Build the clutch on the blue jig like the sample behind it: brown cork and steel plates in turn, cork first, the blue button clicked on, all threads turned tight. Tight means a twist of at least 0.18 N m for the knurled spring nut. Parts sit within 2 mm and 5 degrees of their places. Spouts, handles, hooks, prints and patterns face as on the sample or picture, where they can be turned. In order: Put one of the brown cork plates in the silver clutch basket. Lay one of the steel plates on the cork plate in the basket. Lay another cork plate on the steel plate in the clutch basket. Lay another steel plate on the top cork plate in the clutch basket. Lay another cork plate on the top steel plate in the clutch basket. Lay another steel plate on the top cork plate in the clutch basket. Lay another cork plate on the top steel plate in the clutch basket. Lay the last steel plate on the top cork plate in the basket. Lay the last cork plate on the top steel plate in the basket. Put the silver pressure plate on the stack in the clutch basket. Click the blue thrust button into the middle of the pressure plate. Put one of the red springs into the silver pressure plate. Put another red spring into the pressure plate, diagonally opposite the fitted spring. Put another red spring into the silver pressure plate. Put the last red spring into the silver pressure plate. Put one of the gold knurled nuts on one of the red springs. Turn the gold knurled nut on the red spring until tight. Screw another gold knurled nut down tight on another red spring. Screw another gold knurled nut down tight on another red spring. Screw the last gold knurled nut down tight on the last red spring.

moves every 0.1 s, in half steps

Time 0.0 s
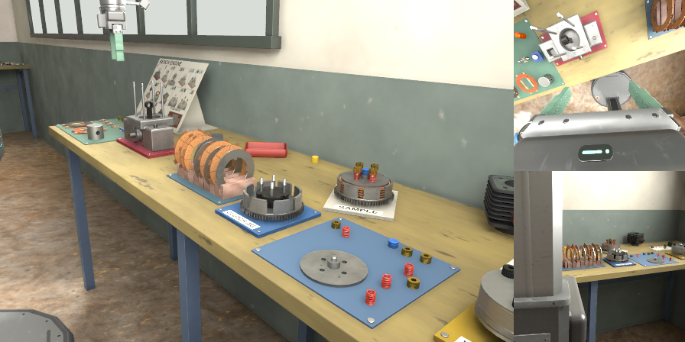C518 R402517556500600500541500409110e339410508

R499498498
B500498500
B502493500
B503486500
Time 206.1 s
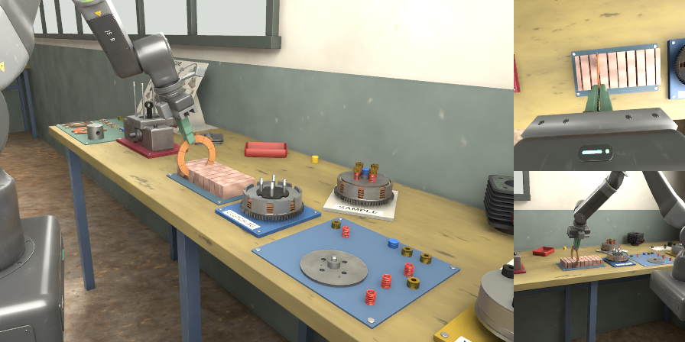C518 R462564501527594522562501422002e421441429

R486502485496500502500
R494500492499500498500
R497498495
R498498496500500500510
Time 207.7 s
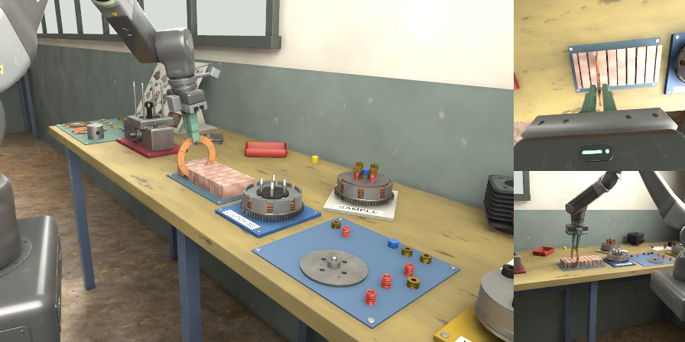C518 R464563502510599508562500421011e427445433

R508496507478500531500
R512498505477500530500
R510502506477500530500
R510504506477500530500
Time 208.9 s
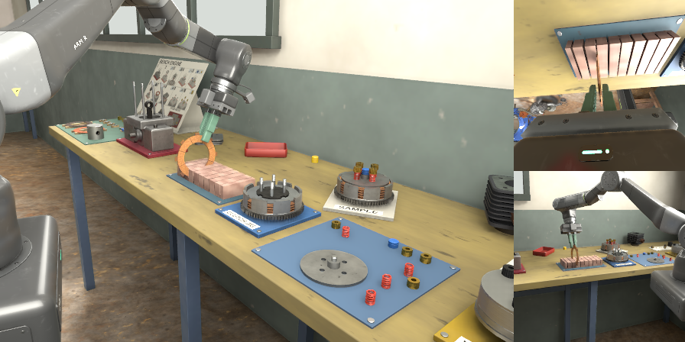C518 R469564506465590472562500422011e444474449

R501498497500500500489
hold
hold
hold
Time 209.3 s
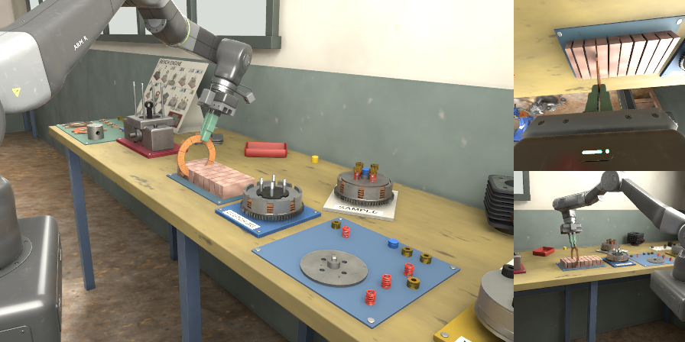C518 R469564506465589472562500422002e445474449

R498498496
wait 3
R491494491498500501500
R484492486497500504500
R479490481
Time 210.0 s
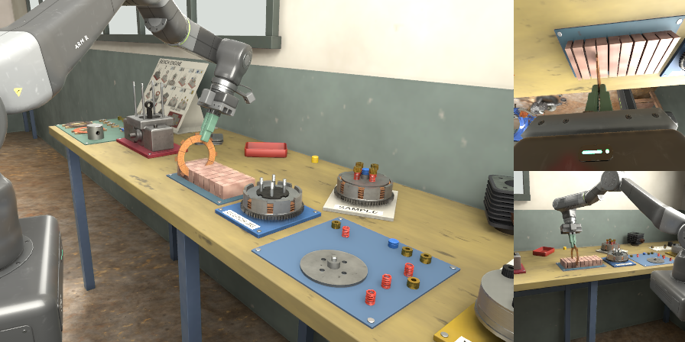C518 R469564506465589472562500421002e444473449

R478488480496500504500
R478488480
R478488480
hold
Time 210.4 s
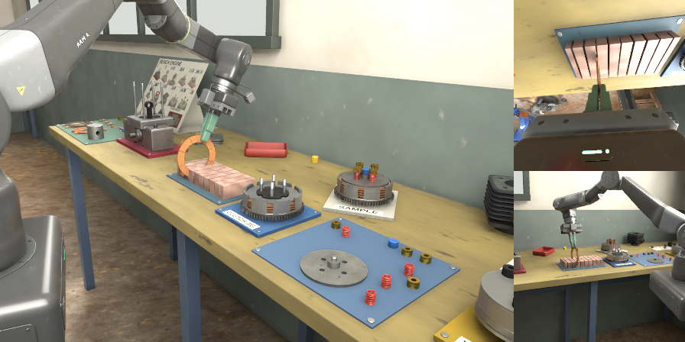C518 R469564506465590473562500421002e444471448

hold
hold
hold
R477488480
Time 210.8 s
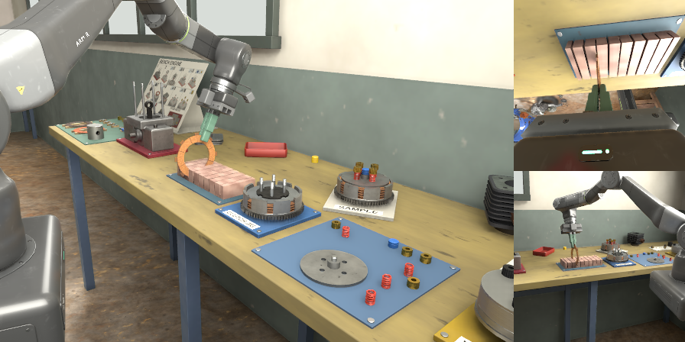C518 R469564506466590473562500421002e444471448

hold
hold
R476488479495498507500
hold
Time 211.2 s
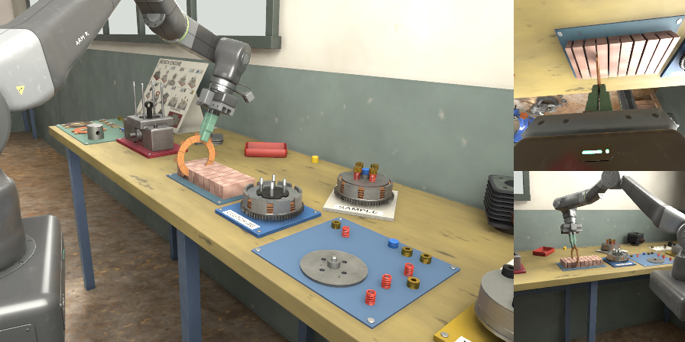C518 R469564506466590474562500422002e443470448

R476488479494500505500
hold
hold
hold
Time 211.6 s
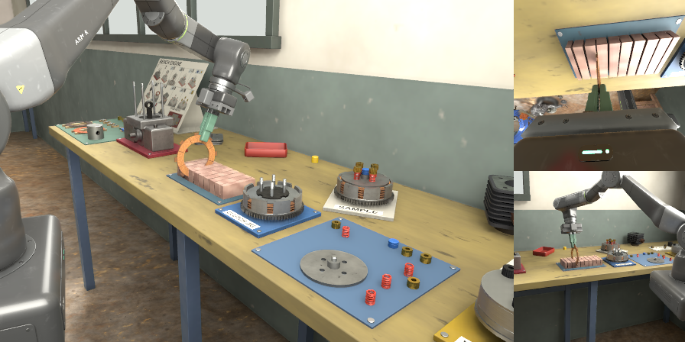C518 R468564506467591474562500421002e443469447

hold
hold
hold
R476488479
hold
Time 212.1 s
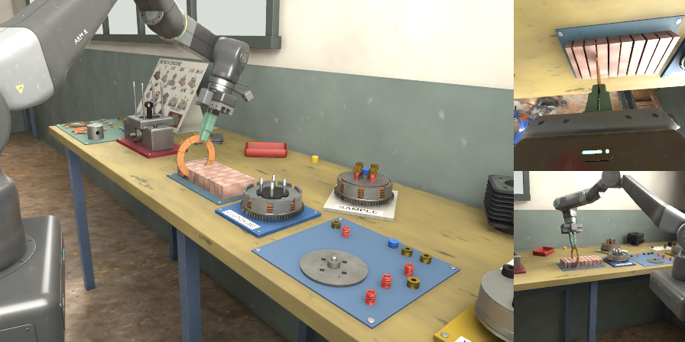C518 R468564506467591475562500421002e443469447

R476488479493498508500
hold
R476488479493500508500
hold
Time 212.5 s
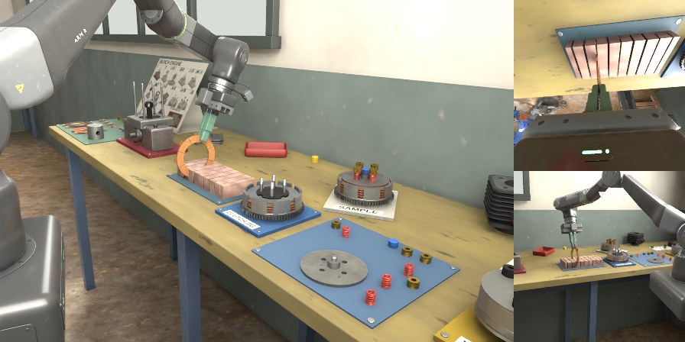C518 R468564506468591475562500421002e443468447

R476488479
hold
R476488479493498508500
hold
R476488479492500506500
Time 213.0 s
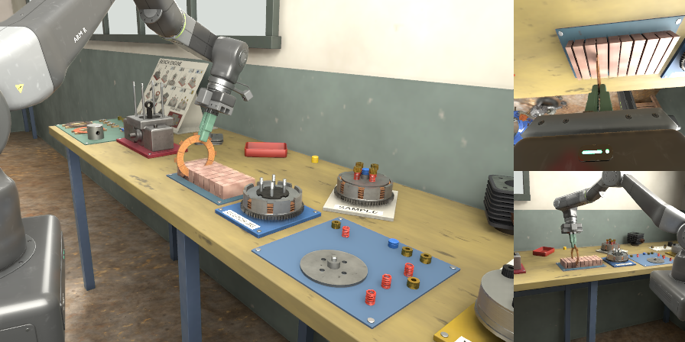C518 R468564506468591475562500421002e442468447

hold
R476488479
hold
R476488479493498508500
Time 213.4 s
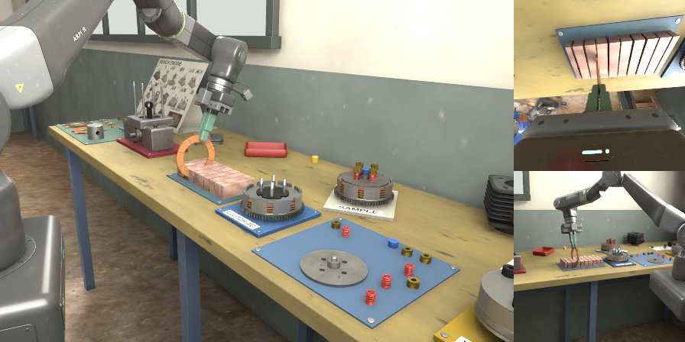C518 R468564505469592475562500421002e442468447

hold
R476488479493500508500
hold
hold
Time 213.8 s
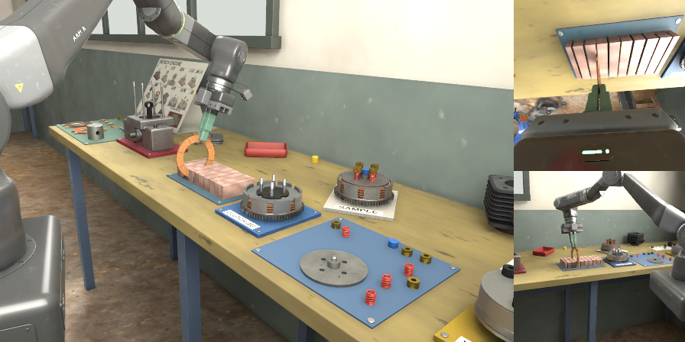C518 R468564505469592476562500421002e442467446

R476488479
R476488479493498508500
hold
hold
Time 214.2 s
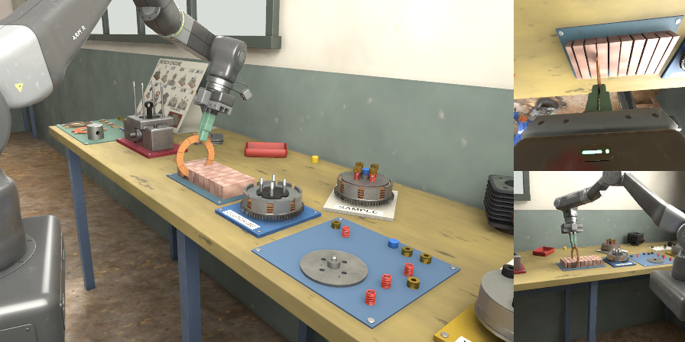C518 R468564505469592476562501422002e442467446

R476488479492500506500
R476488479494500505500
hold
hold
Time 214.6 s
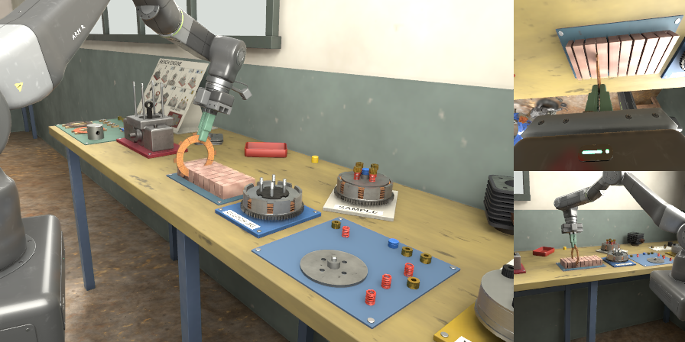C518 R468563505470592477562500421002e442466446

hold
hold
hold
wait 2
R476488479
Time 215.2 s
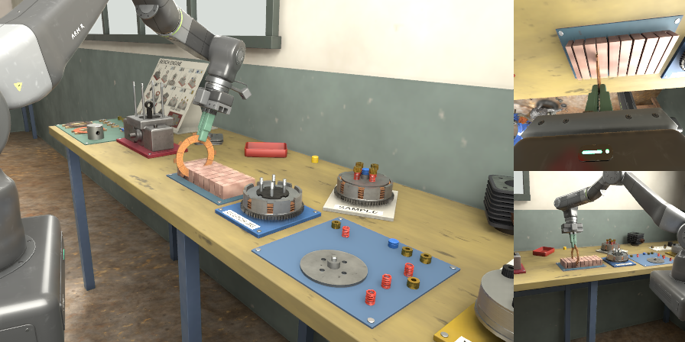C518 R468563505470593477562500421002e441466446

hold
R476488479494498505500
hold
hold
